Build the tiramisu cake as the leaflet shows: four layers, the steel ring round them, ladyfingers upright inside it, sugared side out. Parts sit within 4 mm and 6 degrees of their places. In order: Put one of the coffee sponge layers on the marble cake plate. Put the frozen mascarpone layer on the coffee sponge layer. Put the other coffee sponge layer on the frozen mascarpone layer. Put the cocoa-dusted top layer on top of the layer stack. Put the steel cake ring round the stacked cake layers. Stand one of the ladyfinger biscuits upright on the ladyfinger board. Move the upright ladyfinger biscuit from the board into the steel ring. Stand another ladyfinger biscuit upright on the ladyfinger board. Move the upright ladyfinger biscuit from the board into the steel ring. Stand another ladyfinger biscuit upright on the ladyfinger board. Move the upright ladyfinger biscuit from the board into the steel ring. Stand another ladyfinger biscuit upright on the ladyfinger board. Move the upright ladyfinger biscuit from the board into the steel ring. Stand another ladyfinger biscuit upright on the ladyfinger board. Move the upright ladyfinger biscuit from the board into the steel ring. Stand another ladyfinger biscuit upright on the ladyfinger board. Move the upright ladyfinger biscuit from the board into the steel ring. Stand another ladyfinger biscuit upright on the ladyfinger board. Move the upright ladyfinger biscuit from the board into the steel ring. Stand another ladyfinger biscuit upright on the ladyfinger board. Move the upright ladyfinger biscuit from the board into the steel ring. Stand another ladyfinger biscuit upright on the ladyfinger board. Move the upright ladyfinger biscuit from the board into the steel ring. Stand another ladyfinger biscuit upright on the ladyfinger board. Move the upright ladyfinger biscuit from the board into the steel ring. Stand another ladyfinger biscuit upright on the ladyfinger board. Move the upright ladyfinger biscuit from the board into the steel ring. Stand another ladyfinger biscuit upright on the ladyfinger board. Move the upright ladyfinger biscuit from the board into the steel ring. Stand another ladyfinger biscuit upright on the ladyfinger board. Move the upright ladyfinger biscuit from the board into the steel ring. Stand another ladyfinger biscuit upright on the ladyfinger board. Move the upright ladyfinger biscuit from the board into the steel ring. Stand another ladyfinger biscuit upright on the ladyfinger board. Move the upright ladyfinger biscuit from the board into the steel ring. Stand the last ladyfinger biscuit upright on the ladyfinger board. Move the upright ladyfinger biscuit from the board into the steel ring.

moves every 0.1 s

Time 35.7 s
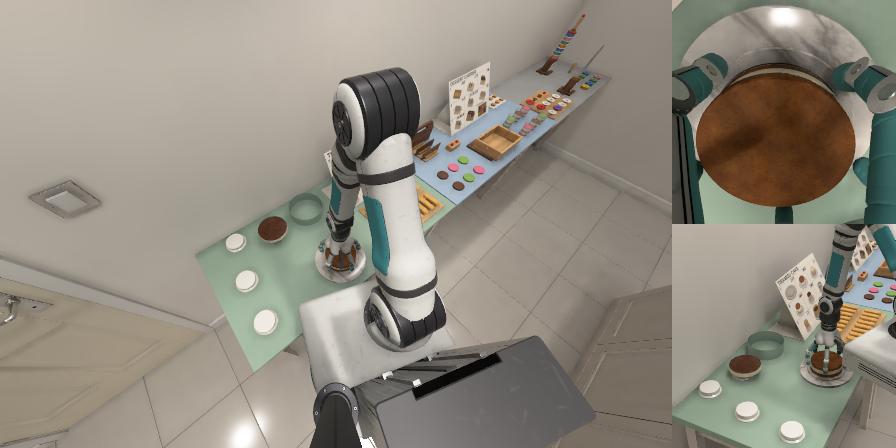C557 R502707348500600500437500578143t500422647i568478647m544560648r450569649l419473648e512546325

Ri514496499l495499498
Rm503505499r498503498
Rr499502499l498500499
Rm501501500
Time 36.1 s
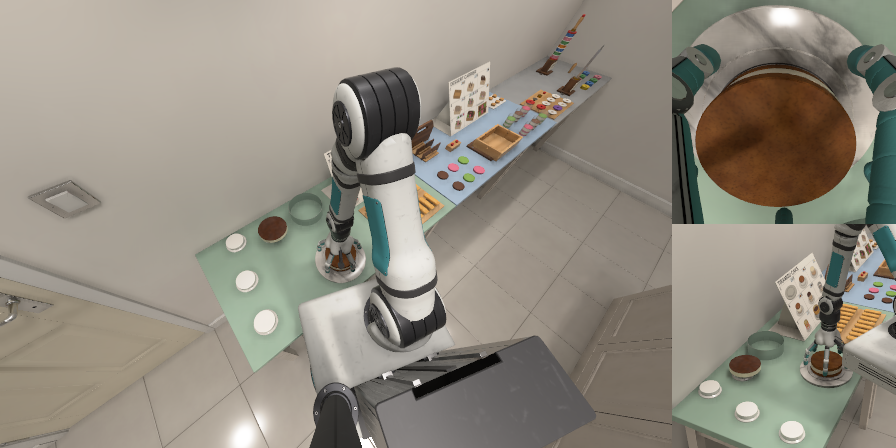C557 R502707348500600500437500578154t500417646i579475647m548567646r448572647l415473647e512546325

hold
Rr501499500l501500500
Rr501498500l502500500
Rr501498500l502500500
Rr501498500l502501500
Ri499500500m499499500r500500499l501500500
R502491499t500503500i497501500m498498500r502498500l503501500
R501481500500499500500r503496500l504501500
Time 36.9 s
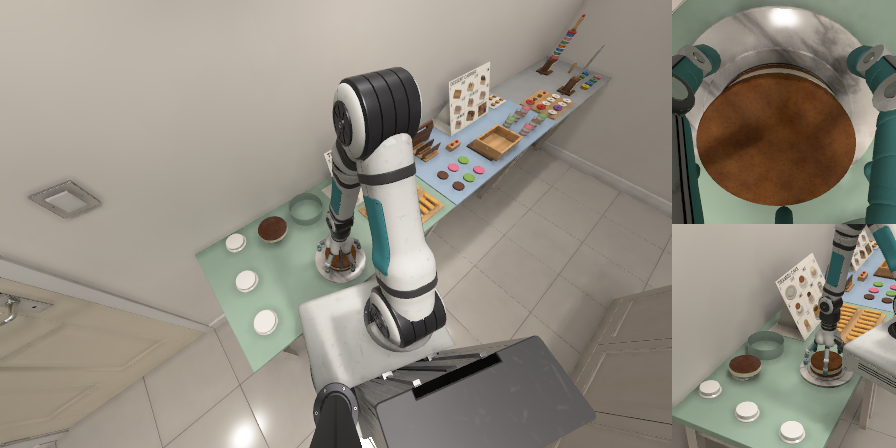C557 R502706348501600500437500578151t500418647i578475647m548566647r449570647l418473647e513545323

R491481504500497500500
R478488510500494500500r502497500l504501500
R463495517500491500500t500501501i495501501m497496501r502497501l503501501
R451498522500488500500t500499500i500499500m500499500r500500499l499500500
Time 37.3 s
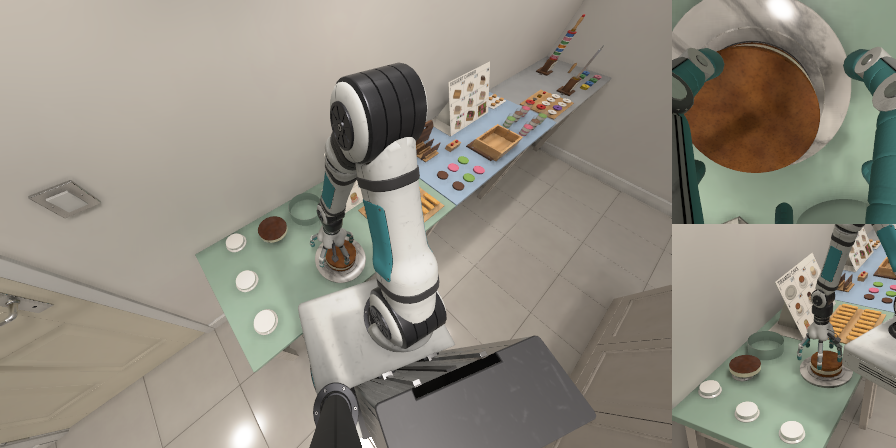C557 R492700353501600500431500572144t500420647i575476647m546564647r453565647l423475647e510543320

R445499525500488500500i500499500m500499500r500500499l499500500
R444500525500489500500t500500499i502499499m501502499l501500499
R444501525500490501500t500501500i502500500
R445501525500491501500m501501500
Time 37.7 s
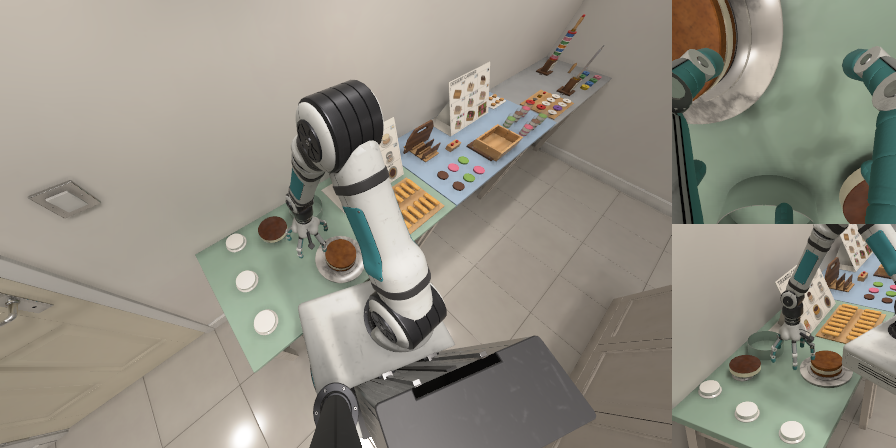C557 R468700364501600500420501560144t500420646i575475647m546564646r453565646l424475647e498550323

R445501525500492501500
R444501525500493501500
R445501525500494501500
R446501524500494501500
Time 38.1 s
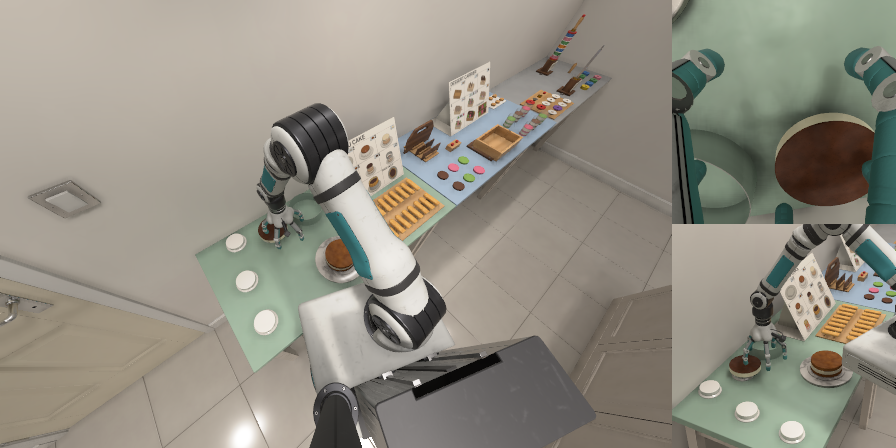C557 R443701375501600500414501550144t500420647i576475647m547565647r453565646l424475647e487560327

R456501520500495502500
R469501514501497502500
R484500507501499501500
R495499502
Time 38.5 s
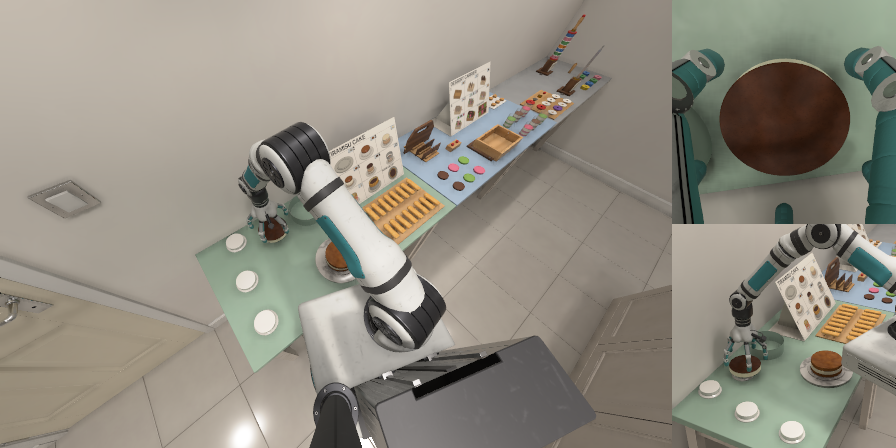C557 R429702382500600500411500546144t500420647i576475647m547565647r453565646l424475647e481569329

hold
hold
R502505499
R502512499500499501500
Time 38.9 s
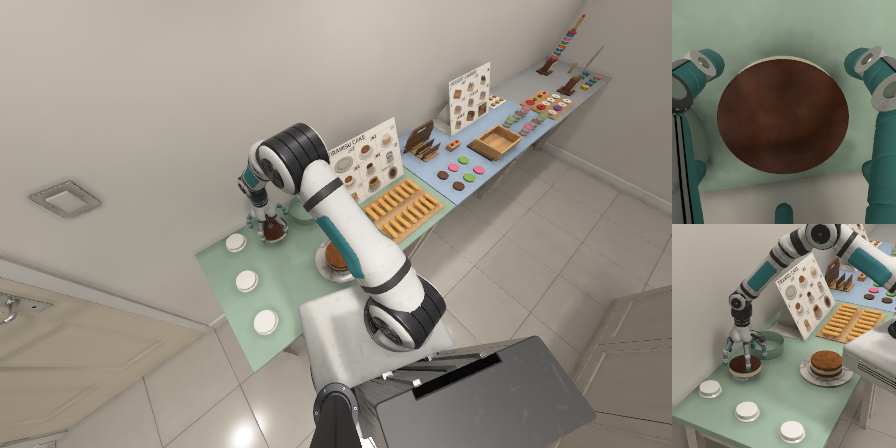C557 R428703382500600500411500546144t500420647i576475647m547565647r453565646l424475647e481569329

R502517500
R501519500
R501516499500500500500
R501511499
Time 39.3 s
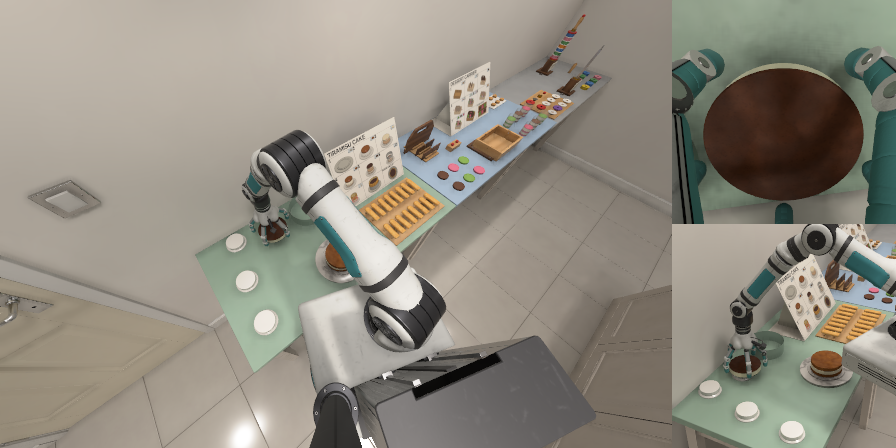C557 R429711382500600500411500545144t500420647i576475647m547565647r453565646l424475647e479574332

R502505499
hold
hold
Rt500502500i499500500m499499500r502498501l502501500
R501499500t500505500i496501500m497496500r504495501l505502500
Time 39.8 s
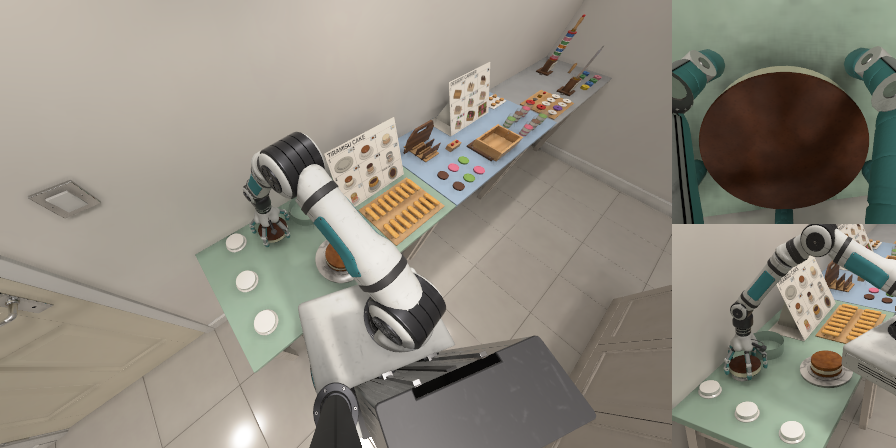C557 R429713382500600500411500545142t500422647i576475647m547564647r454564647l425475647e478575332

Rr503495500
Ri496501500m497496500r502496500l505502500
Rt500502500i496501500m497496500r502496500l505502500
Ri496501500m497496500r503496500l505502500
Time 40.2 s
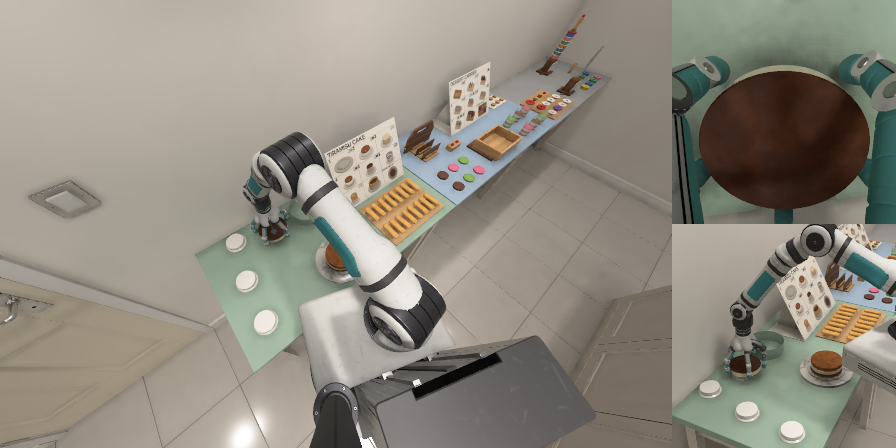C557 R429713382500600500411500545131t500426647i571477647m543559646r457559647l432478646e478575332

Rt500502500i496502500m497496500l505502500
Rt500503500i496502500m497496500r503496500l505502500
Rt500503500i496502500m497496500r501500500l501500500
Rt500504500i496501500m499500500r500501500
Rt500504500i501500500
Rt500499500i499500500m499499500r501499500l501501500
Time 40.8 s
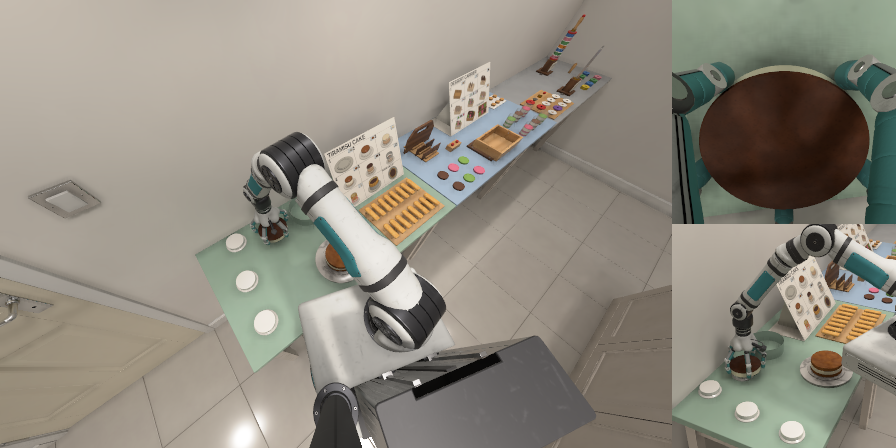C557 R429713382500600500411500545124t500430647i567478647m541556646r459557647l434479646e478575332

Rt500503501i493502501m495492501r504494501l508503501
Rt500507501i487504501m491487501r508489501l514504501
Rt500511500i483505500m489485500r510486500l517505500
hold
Rm490487500
Rm491488500
Rl514505500
R502498499r510487500
R505492498500501500500
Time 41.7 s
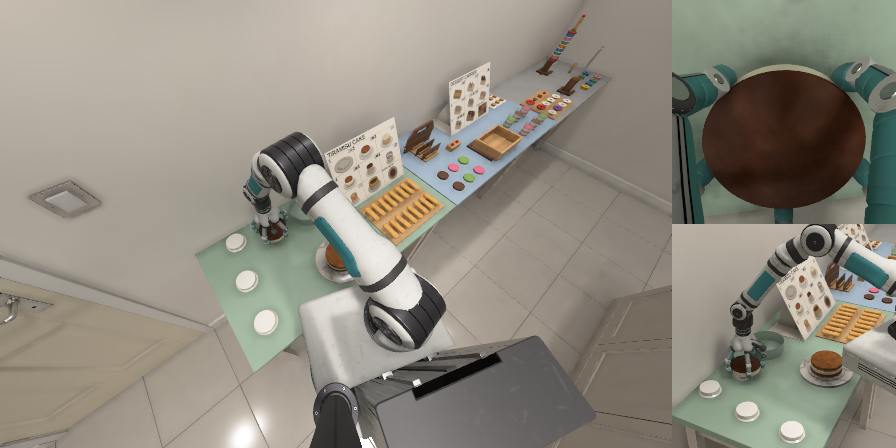C557 R429713382500600500411500545119t500432647i565479647m539553647r460555647l437479647e479575332

R510485495500502500500
R525482489500505500500
R541483482500509500500
R551484479500511500500
